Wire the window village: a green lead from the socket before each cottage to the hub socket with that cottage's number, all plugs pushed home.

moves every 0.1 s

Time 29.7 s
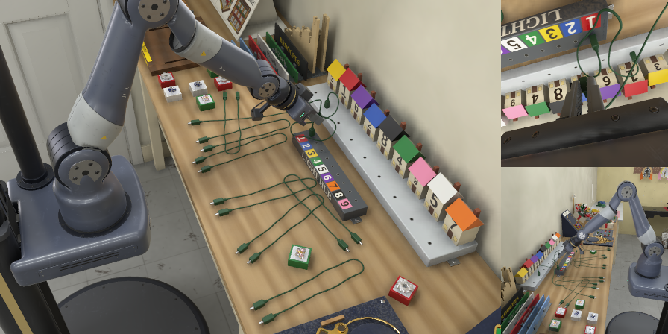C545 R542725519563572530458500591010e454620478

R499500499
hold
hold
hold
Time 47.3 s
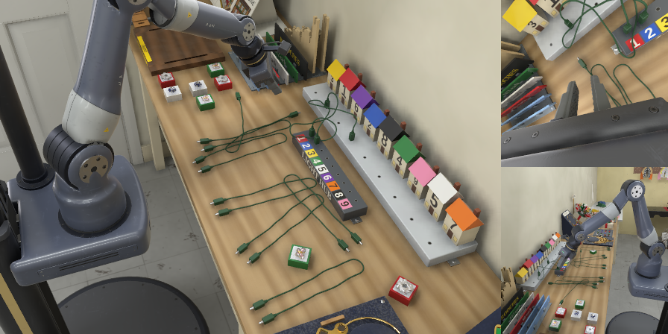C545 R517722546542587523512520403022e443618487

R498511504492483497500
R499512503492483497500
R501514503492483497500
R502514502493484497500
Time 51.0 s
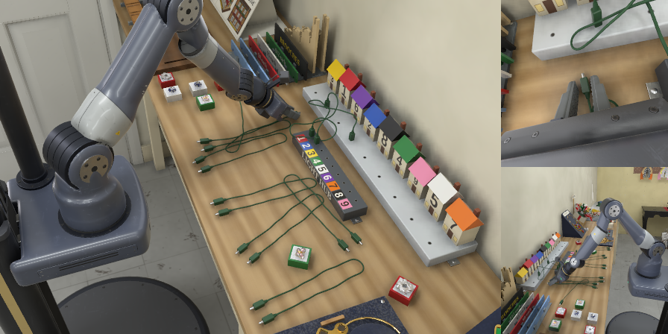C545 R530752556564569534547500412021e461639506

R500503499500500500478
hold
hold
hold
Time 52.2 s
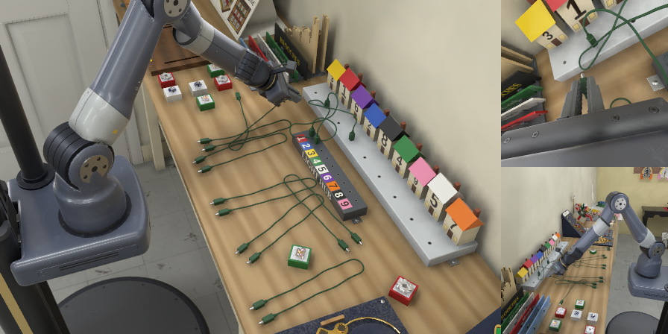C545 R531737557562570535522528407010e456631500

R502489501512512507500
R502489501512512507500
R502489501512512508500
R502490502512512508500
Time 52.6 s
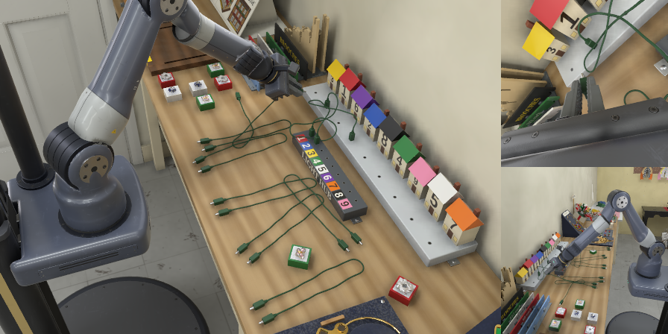C545 R533733558561571537501545411010e455629498

R502490502512513507500
R501490501512513507500
R501489501512512508500
R502490501512512508500
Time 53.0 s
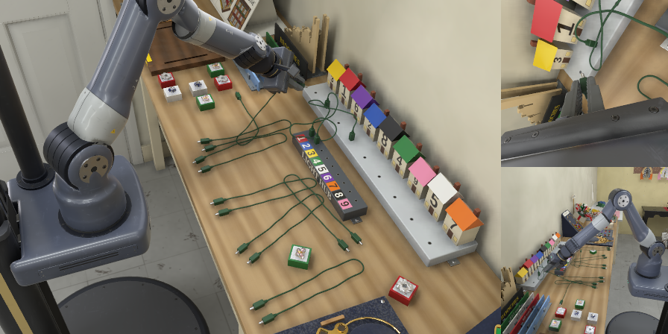C545 R534729560560571538479559422010e454628497

R502491502512513508500
R502491502512513508500
R502490502512512507500
R503490502512512507500
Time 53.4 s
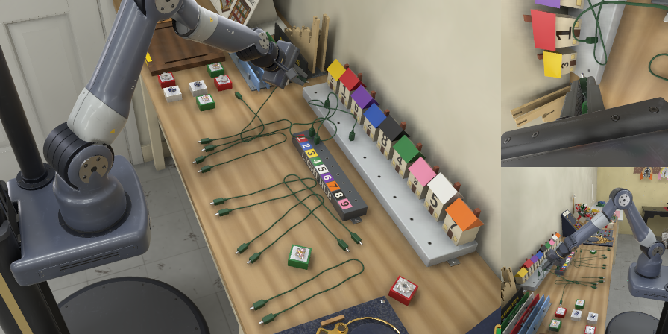C545 R535725561559571539458568440010e453627496

R503491502512513508500
R502492502512513508500
R503492503512513508500
R503492503511512508500
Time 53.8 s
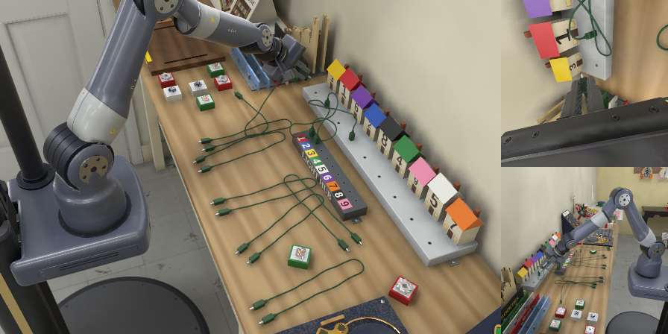C545 R536722563558571540439570462011e453626495

R503493503511512508500
R503493503512513508500
R504494503511513508500
R504494504511512508500
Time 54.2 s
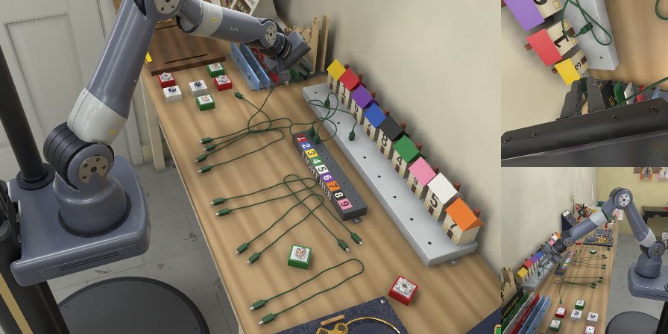C545 R538719564557572540426566487011e453627495

R504495505511512508500
R505497505512513508500
R505498506512513508500
R506499506511512508500
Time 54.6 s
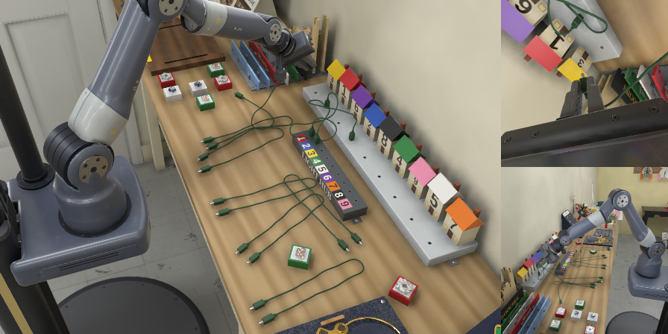C545 R541718567556572542418556513011e455628496

R506499506511512508500
R505501505511513508500
R504501505511513509500
R504503505511513509500
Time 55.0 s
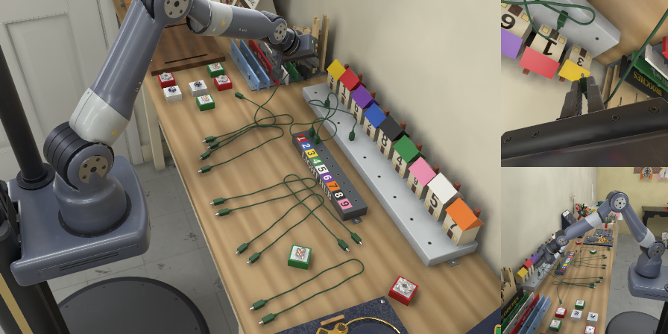C545 R543719570554572543417541537011e457630498

R504503504511513508500
R503504504511513508500
R503505503511512509500
R503506502511512509500
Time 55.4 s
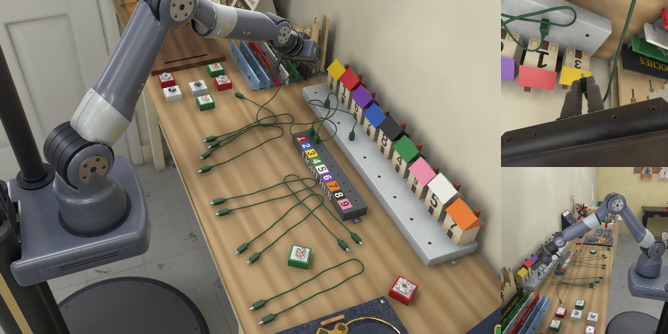C545 R545722572553572544422523558011e459633500

R502507502511513508500
R501508502511513508500
R501507501510511508500
R501505499507509506500
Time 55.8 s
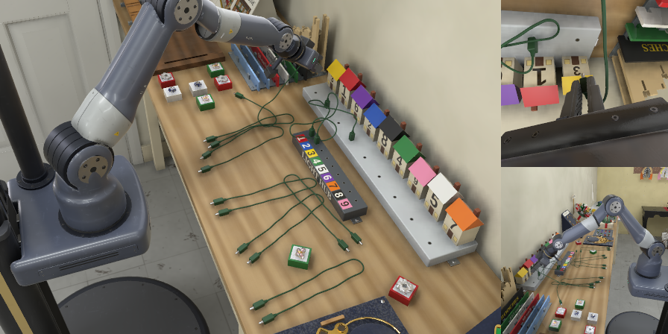C545 R546725573553572545432504573011e461635501

R500504499505506504500
hold
hold
hold
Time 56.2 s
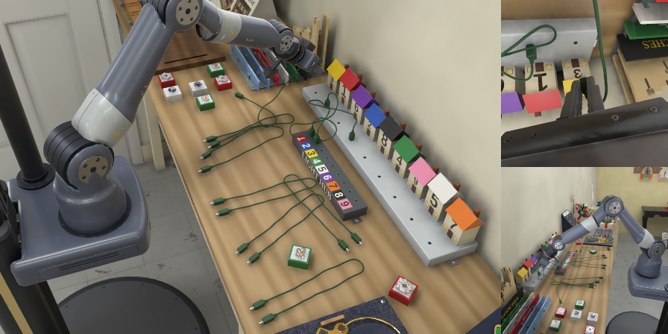C545 R546726573552572545435500576011e462636501

R499511499
R499524499
R500528499
R500524499500500500500
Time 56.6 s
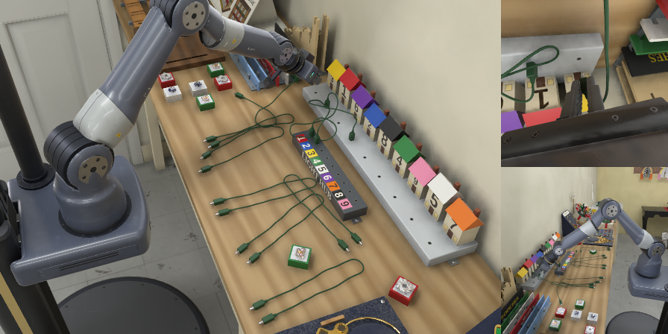C545 R546736573552572545435500576011e464639503

R499518498
R499513498
R500511499
R500513499499500501500
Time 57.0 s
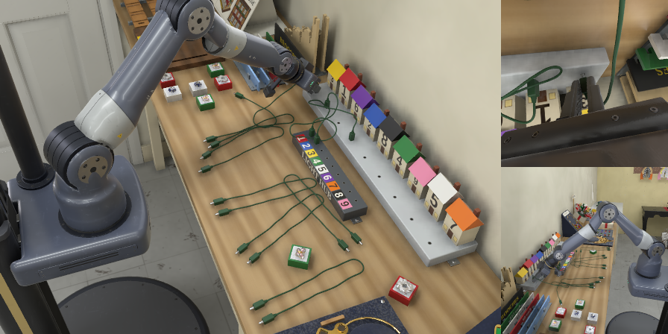C545 R546742573552572545435500576011e466643505

R499514499499500502500
R500517499498500502500
R500515499498500502500
hold
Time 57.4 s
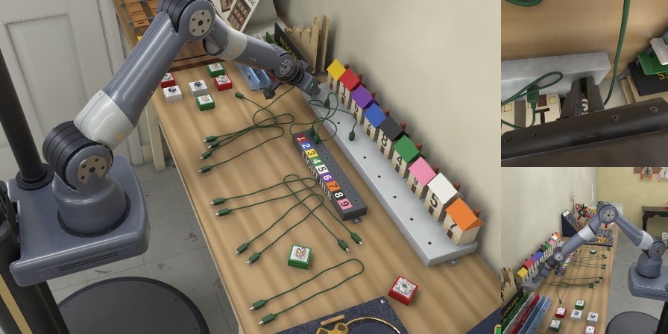C545 R546744573552572545435500576011e467645506

hold
R499506499499500501500
R499500499500500500510
R499499499500500500508
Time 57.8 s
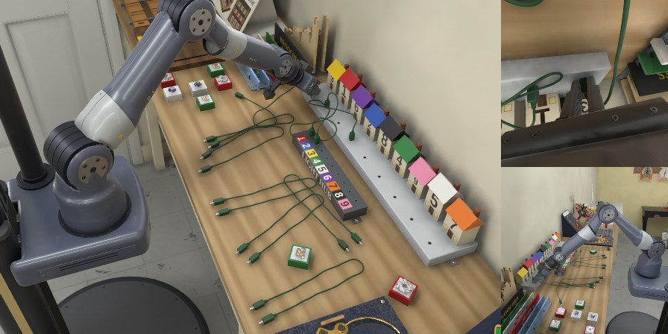C545 R546744573552572545435500576016e467644506

hold
hold
R499496498
R494485494501501502500
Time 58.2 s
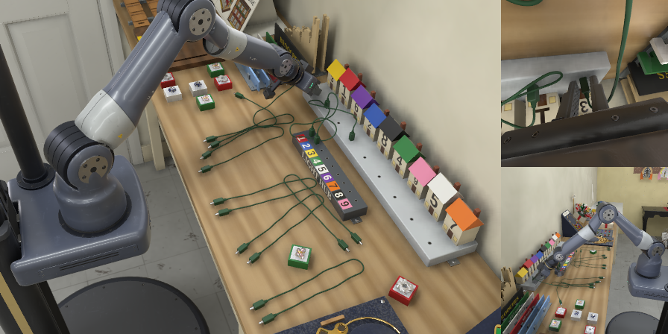C545 R546743573552573545435500576018e467644506

R489473490502502504500
R488466489503505509500
R490466491504507513500
R492469494504509516500
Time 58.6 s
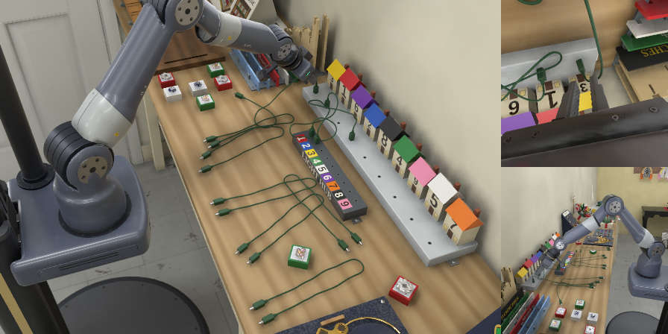C545 R541729569545578544442487581019e462635500

R492473495504509516500
R490478496503509516500
R487482496503510516503
R483485497502510516500
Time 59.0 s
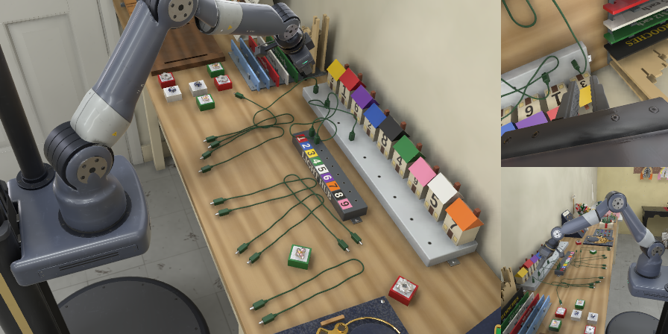C545 R536720568531585542460471587022e460631496

R480489498502510516500
R478492498502510516500
R476494498501511516500
R474496499500511515500
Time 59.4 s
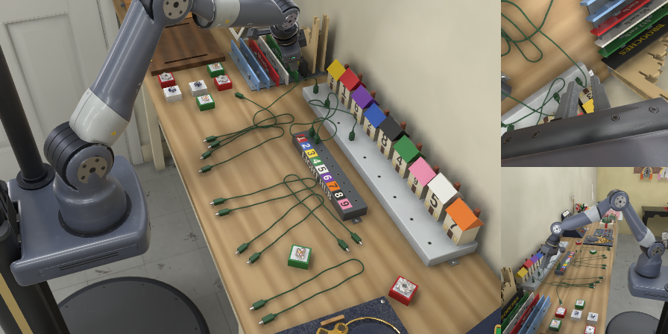C545 R527717567517590540483463591022e457629495

R473498500500510515500
R473499499500510516500
R473499499500511516500
R474501500499511515500
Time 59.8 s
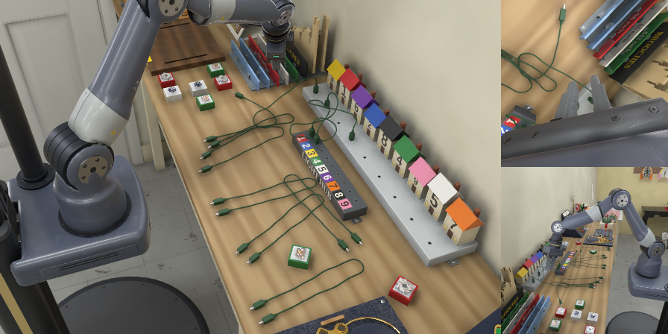C545 R515717568502592538506462592022e455628495

R475504500498511515500
R478506500497511515500
R480508500497511515500
R483511500497511515500
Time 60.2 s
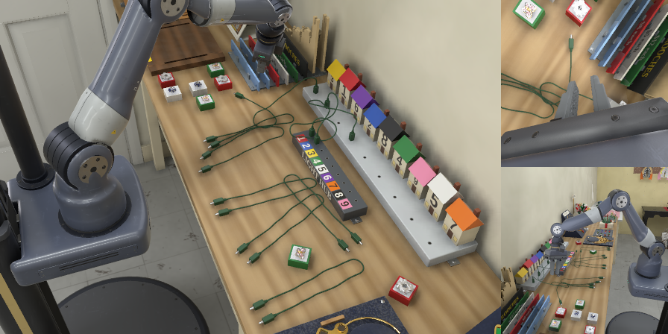C545 R506720568487593535530470591022e456629497

R485514501497511515500
R488517501496511515500
R490518501495511515500
R492521502495510514500
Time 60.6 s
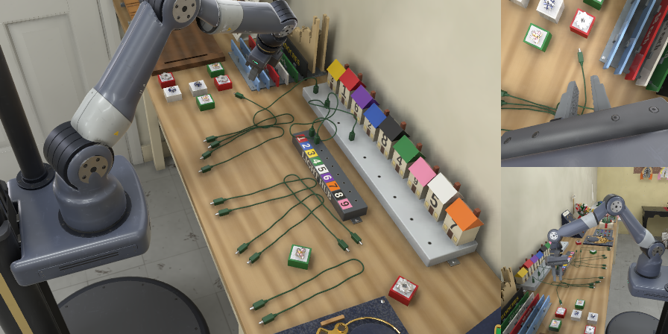C545 R501728569472591532550486586022e460634501

R494523502495510514500
R496520502495509512500
R497514500496506508500
R498508500498503504500
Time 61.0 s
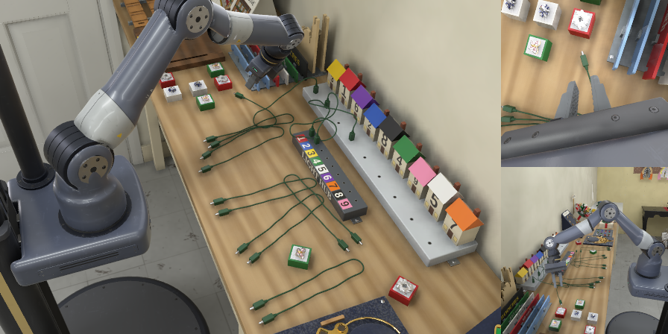C545 R500736570462588529560500580022e466642505

R499502499
hold
hold
R496503503503500503500
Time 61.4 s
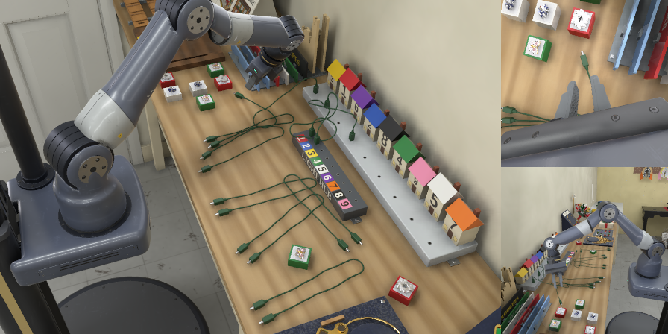C545 R499736570461587530560500580022e466643505

R491509507506501507500
R487514510508501510500
R485516511509501511500
R486517510509501510500
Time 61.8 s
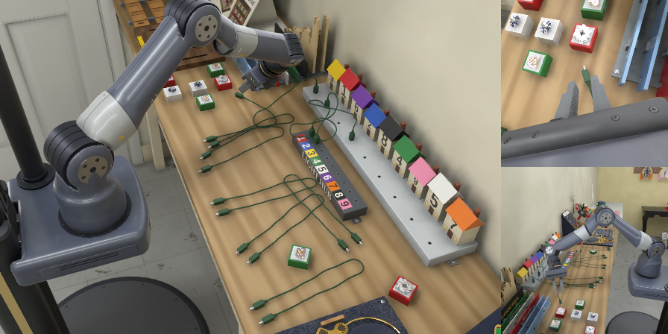C545 R494743575449577540562500579022e470648507

R489515508507501508500
R492513506505500506500
R494512503503500504500
R496511502
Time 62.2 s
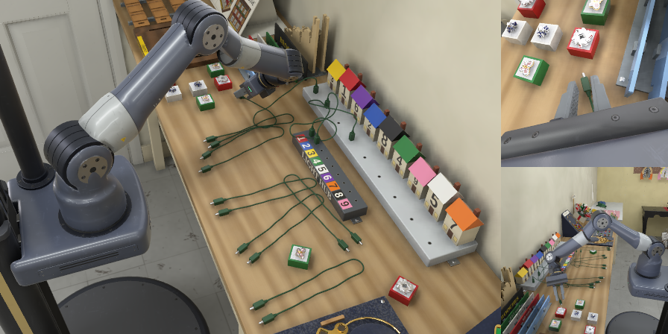C545 R491749578444570545562500578022e473654509

R497511501
R498506500
hold
hold
R499501499500500500478
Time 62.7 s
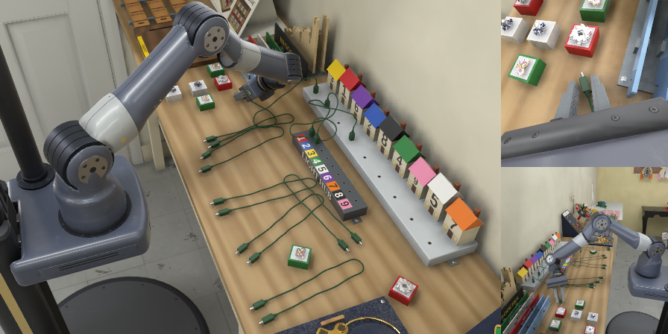C545 R491751578444569545562500578021e473656510

hold
hold
hold
R499493499
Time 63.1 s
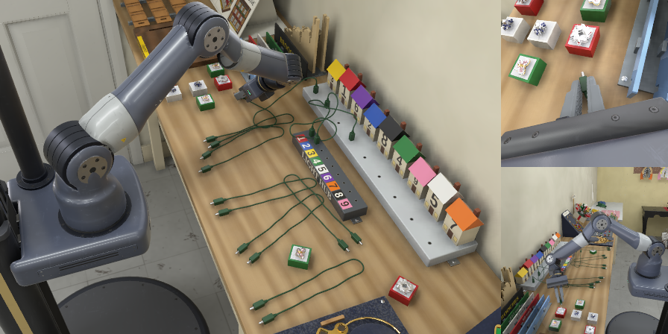C545 R490751578443569545562500578011e473656510

R500480499500500499500
R503466495501499495500
R506459489502497489500
R509458485502495485500
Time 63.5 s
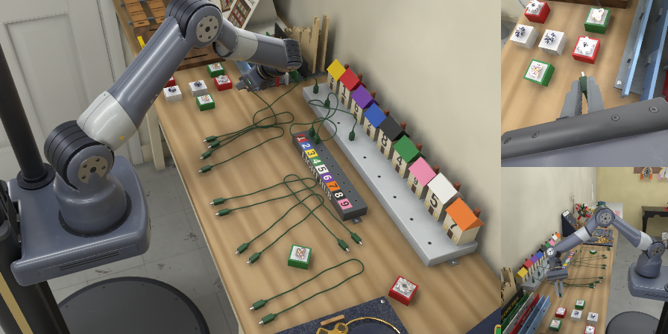C545 R492739576449573545561494579011e469646506

R510464485502495484500
R512469484502494483500
R513472482501494483500
R514475480501494482500
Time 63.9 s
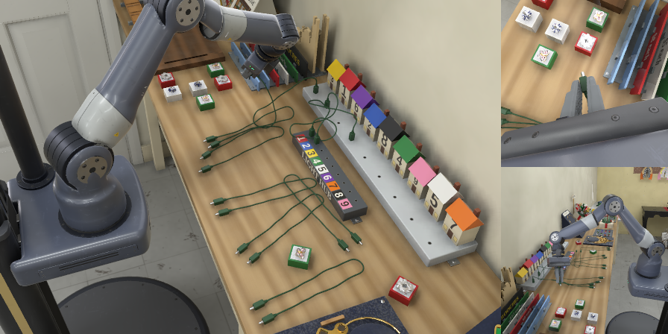C545 R497726570464583543550478584011e461634498

R515479479501494482500
R516484477500494483500
R518489475499493483500
R519493473499493483500
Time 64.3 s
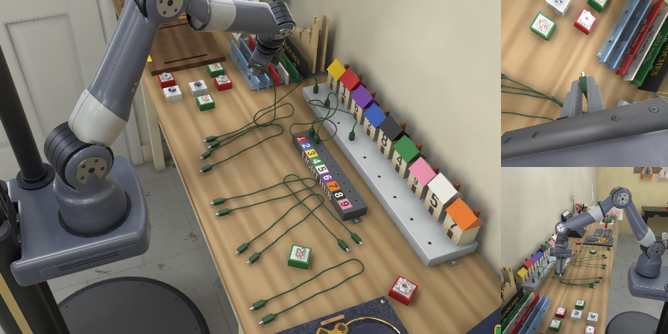C545 R505719560483589541534466588011e455625491

R520496472499493483500
R521498471498493483500
R521499471498494483500
R522499470497494483500
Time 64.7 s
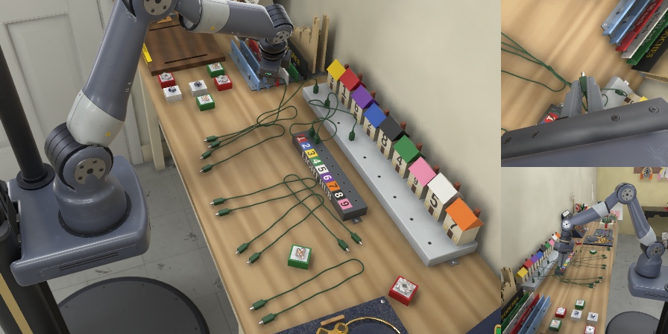C545 R514718548502592539515461591011e452621485

R522499470497493483500
R522500470496493483500
R522500471496493483500
R522499471496494484500
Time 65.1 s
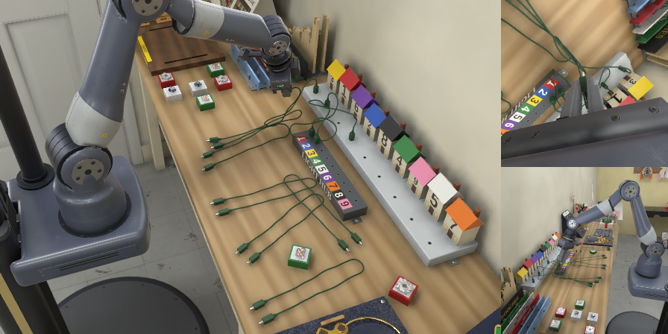C545 R524718536521591536496465593011e450618480

R521499471495494484500
R522500470494494483500
R522500470494494484500
R521500471494494484500
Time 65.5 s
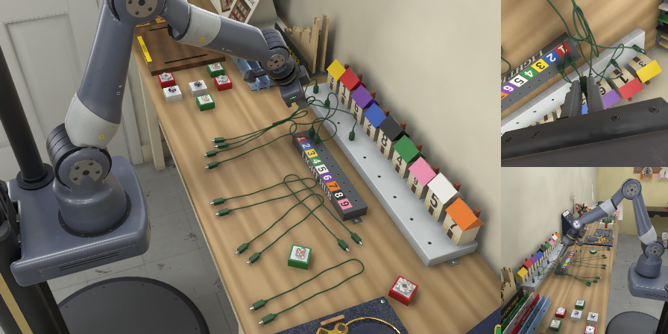C545 R533718523539586532479475595011e449617476

R521502472494494484500
R519506477493494484500
R517510480493495484500
R513513486494496486500
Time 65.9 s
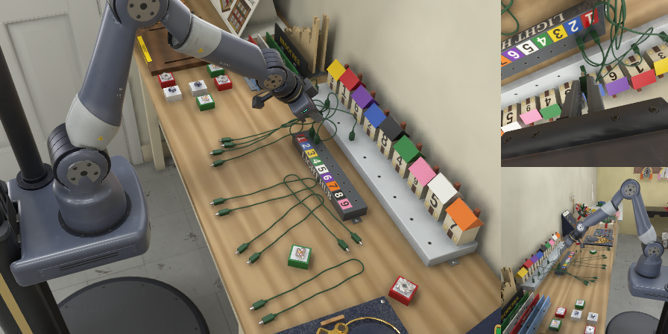C545 R542721513557578528466491594011e451618474

R509515492494497489500
R504512497496498493500
R501505499499499497500
hold
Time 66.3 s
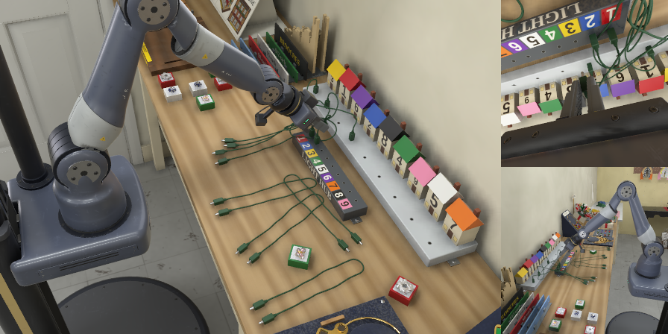C545 R545725511564572526462500593011e455620475

hold
hold
hold
hold
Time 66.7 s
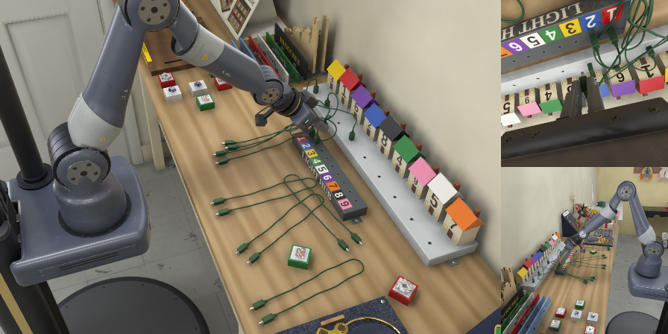C545 R545725511564572526463500593011e455620475

hold
R499511500
R499523499
R500527499
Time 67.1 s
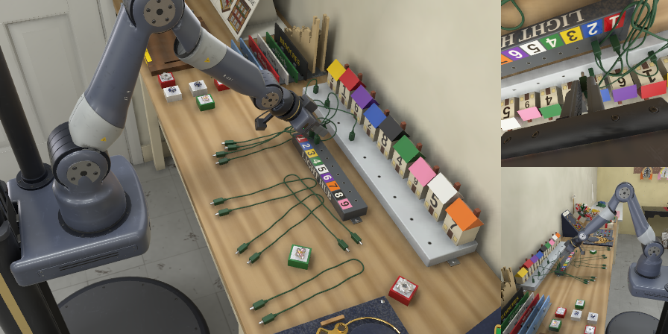C545 R545730511564572526463500593011e458622477

R500524499
R499519500
R499514500
R499511500
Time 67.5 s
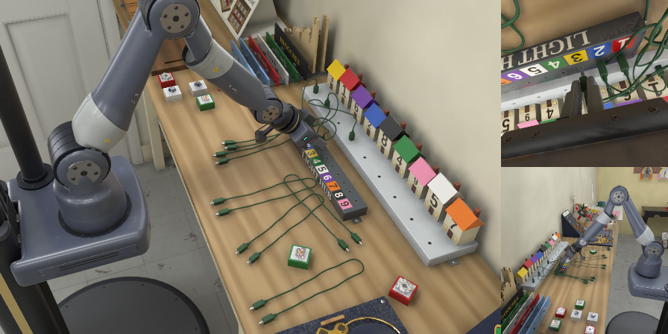C545 R545739511564572526463500593011e463626479

R499512499
R500513499499500501500
R499516499
R499515499499500503500
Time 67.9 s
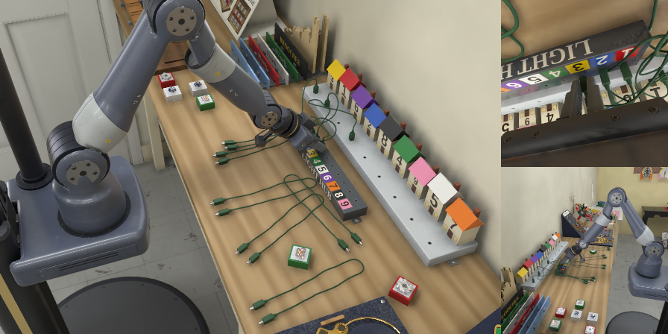C545 R545742511565572526463500593011e466628480

hold
hold
hold
R499505499499500502500
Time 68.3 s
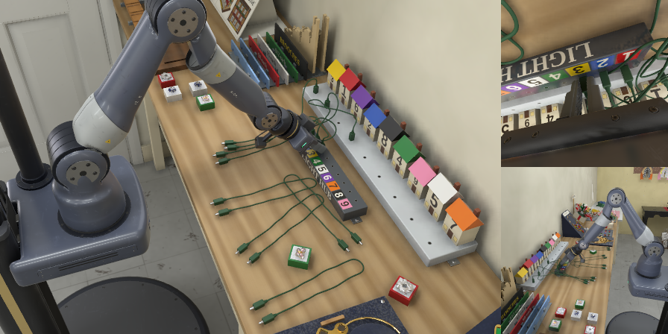C545 R545743512565572526462500593011e466629480

R499500499500500501510
R499499499500500501508
hold
hold
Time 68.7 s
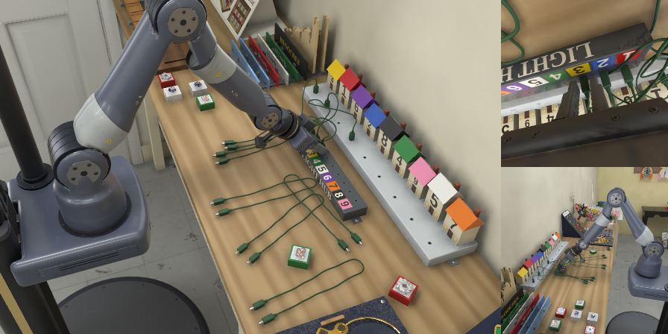C545 R545743511564572526462500593019e466628480

R499496499
R493485496499500501500
R487472494499500503500
R485462494497500509500
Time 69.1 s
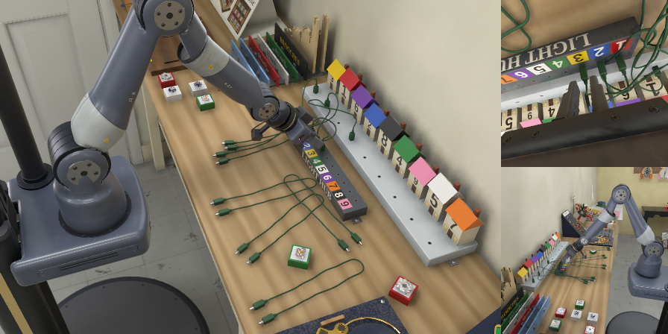C545 R541735510562575525463500593019e460624478

R485457494494500515500
R483460496493500517500
R479468497493500518503
R473477500493500519500
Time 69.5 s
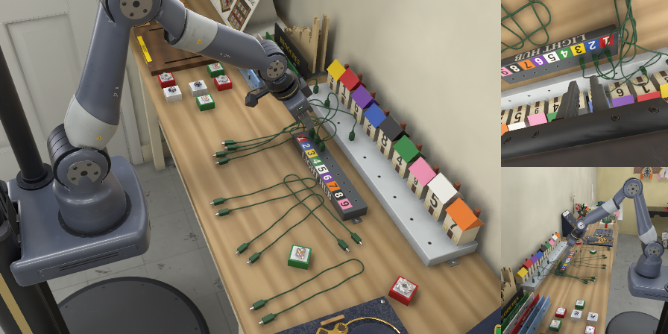C545 R533719509540590517462500593022e448616473

R468486502493500518500
R463492504493500518500
R460496504492500519500
R459499505492500519500
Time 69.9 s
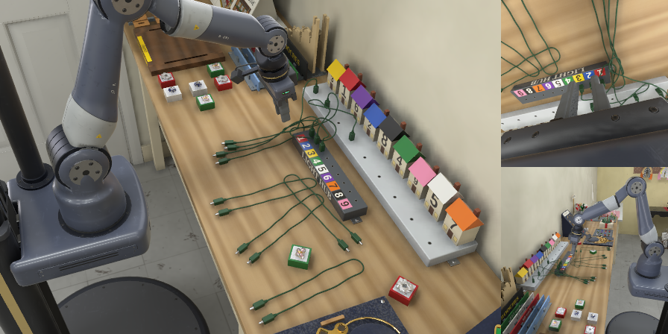C545 R517716510514599506462500593022e444614474

R458501505493501519500
R460505504493500518500
R464510504493500518500
R470516503493500519500
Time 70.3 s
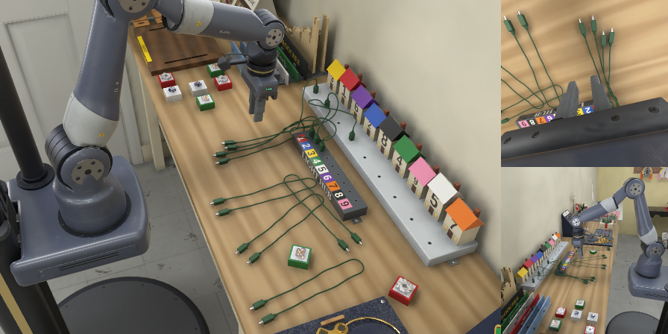C545 R501719512488599495463500593022e445616478

R475522501493500519500
R481529499493500518500
R486532498494500517500
R491530498494500515500
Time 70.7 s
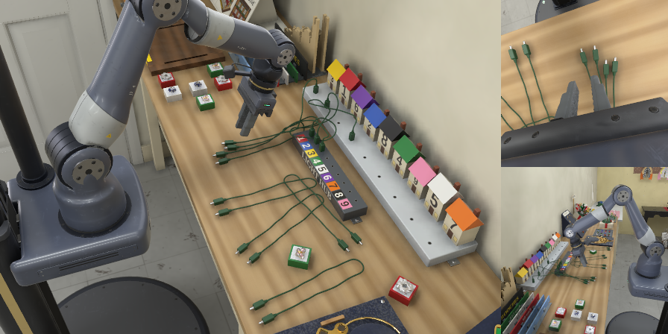C545 R493731512462591485463500593022e457624486

R495523498496501511500
R497513498498500506500
R499504498
R500500499500500500500
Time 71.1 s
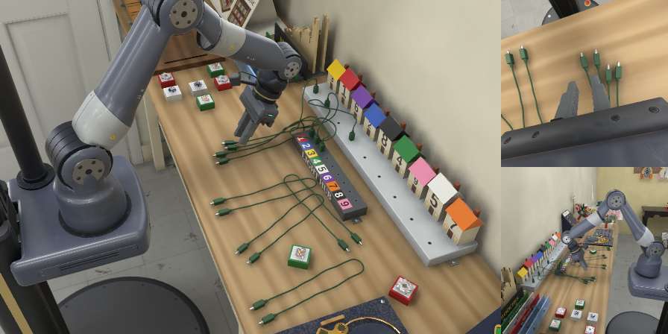C545 R492736512455587482463500593022e463630489

hold
R499500499500500500497
R494504498499500503500
R489509496497499507500
R485514494495499511500
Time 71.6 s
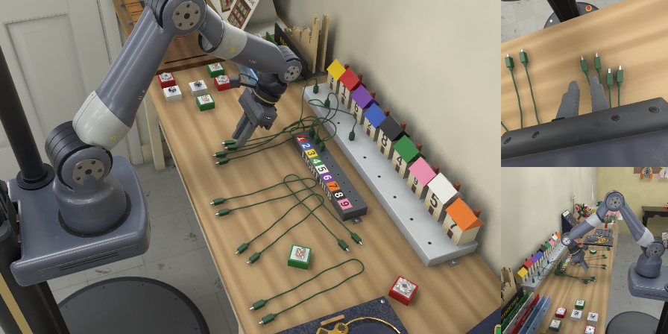C545 R490738511451585480462500593019e465632490

R483516493495499514500
R484517494495499513500
R487516495496499510500
R490514496498500506500
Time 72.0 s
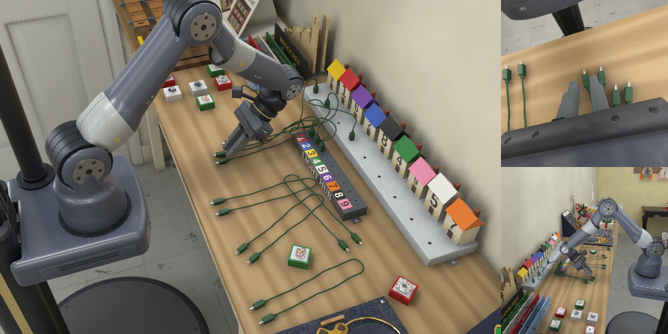C545 R484746509437572473461500592019e472641495

R492512497499500504500
R494512497499500502500
R497511498
R498506498500500500500
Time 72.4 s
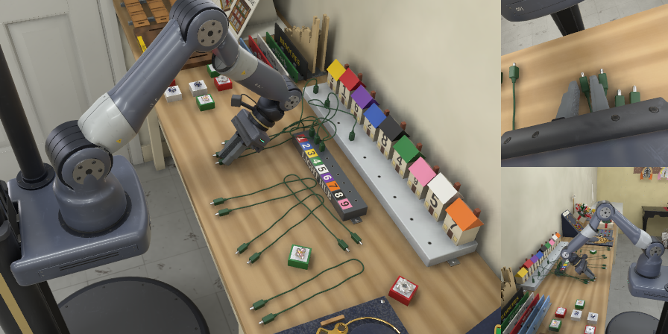C545 R481751508434570472461500592019e474644497

R499502499
hold
hold
R499501499500500500481
hold
